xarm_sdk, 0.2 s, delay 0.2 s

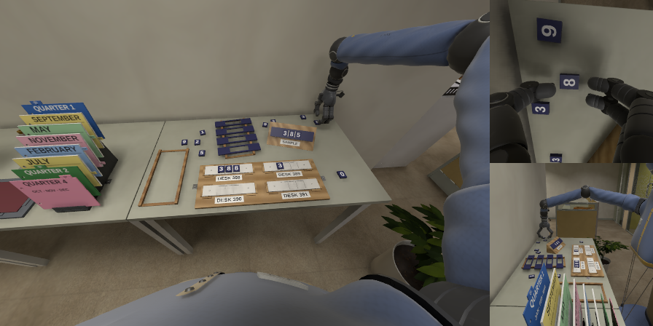R 960 -432 34, -1 1 -100, -100 -8 1, 47, tips 0 -35 159, 15 34 160, -15 35 161. Base. Head 1 50. Camera 136 -5 606, 64 1 -77, 1 -100 0
arm.set_servo_cartesian([960.5, -431.7, 34.4, 179.3, 0.5, -85.3])
arm.set_gripper_position(262)
arm.move_thumb(0.0, -35.3, 159.1)
arm.move_index(15.2, 33.8, 160.4)
arm.move_middle(-15.2, 34.7, 160.7)
base.move(0.0, 0.0, 0.0)
head.move(0.6, 49.6)

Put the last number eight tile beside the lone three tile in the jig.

arm.set_servo_cartesian([961.0, -432.3, 23.6, 179.8, 0.2, -85.2])
arm.set_gripper_position(265)
arm.move_thumb(0.0, -35.2, 159.1)
arm.move_index(15.2, 33.9, 160.3)
arm.move_middle(-15.2, 34.8, 160.6)
